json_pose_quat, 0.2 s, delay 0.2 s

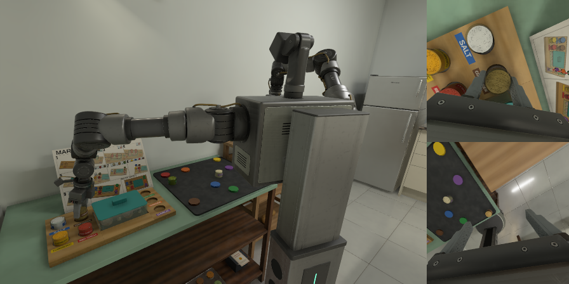R 560 -279 1179, 0 0 -100, 0 -100 0, 110. L 343 767 837, 5 21 -98, 97 -26 0, 49. Base. Camera -564 490 1402, 90 -31 -30, -31 -95 3
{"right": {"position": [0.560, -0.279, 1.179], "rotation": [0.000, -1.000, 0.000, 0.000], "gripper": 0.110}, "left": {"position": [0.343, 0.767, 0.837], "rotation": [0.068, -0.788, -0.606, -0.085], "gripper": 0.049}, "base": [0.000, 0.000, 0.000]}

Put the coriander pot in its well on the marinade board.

{"right": {"position": [0.561, -0.279, 1.179]}, "left": {"position": [0.344, 0.766, 0.820], "rotation": [0.068, -0.789, -0.605, -0.086], "gripper": 0.037}}
